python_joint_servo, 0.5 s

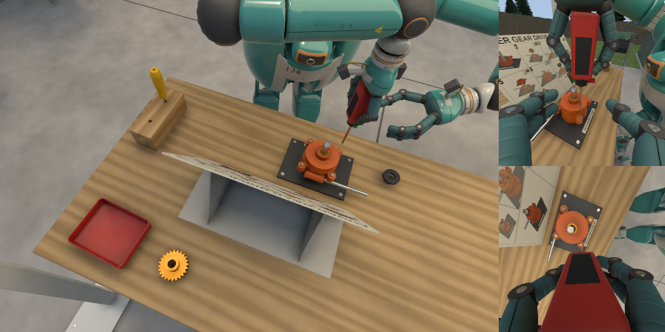R joints 123 34 -74 95 110 -91 -91, 396 63 233, -2 3 -100, -100 0 2, 35, tips 0 -26 145, 12 26 147, -12 26 146. L joints 41 85 -26 118 -29 50 -166, 395 147 208, 0 -95 -31, -100 0 0, 70, tips 0 44 145, 12 -42 146, -12 -43 147. Torso joints 444. Base. Camera 821 -228 727, -50 5 -87, 4 100 3
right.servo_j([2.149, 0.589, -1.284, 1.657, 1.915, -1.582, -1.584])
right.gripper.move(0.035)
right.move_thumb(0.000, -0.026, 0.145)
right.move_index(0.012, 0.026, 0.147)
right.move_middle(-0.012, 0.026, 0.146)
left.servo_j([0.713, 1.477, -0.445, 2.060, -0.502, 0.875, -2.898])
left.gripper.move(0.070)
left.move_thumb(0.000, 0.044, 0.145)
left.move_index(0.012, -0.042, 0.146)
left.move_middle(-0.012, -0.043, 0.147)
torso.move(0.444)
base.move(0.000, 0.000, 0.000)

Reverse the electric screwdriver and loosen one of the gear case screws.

right.servo_j([2.136, 0.586, -1.289, 1.669, 1.896, -1.565, -1.576])
right.gripper.move(0.021)
right.move_thumb(0.000, 0.005, 0.131)
right.move_index(0.012, -0.001, 0.137)
right.move_middle(-0.012, 0.000, 0.137)
